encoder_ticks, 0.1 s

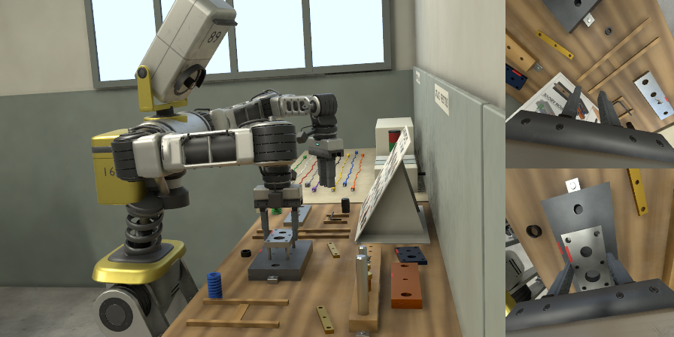R joints 94 10 -100 115 -90 80 14, 297 25 75, 0 0 -100, 100 -1 0, 59. L joints 105 62 -98 115 -81 92 -92, 391 260 157, 0 0 -100, -58 82 0, 32. Torso joints 412. Base. Camera 564 -1435 485, -21 96 -16, 98 21 -7
3119,2163,912,3352,1020,2960,2213,59,3244,2758,932,3361,1123,3093,1002,32,412,0,0,2048

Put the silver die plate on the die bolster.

3120,2164,914,3352,1022,2961,2212,49,3244,2759,932,3362,1123,3093,1002,32,412,0,0,2048
